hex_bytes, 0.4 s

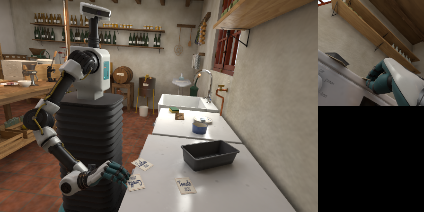R -96 448 571, 96 26 -12, 26 -97 -3, 0, tips 16 41 124, 21 54 125, 4 54 125, -13 50 122, -28 50 110. Camera 452, 2 26 96, 100 -7 0

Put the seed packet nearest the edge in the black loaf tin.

7F1A1E82D800800800FFF800800800800800800800800800800800800800800800
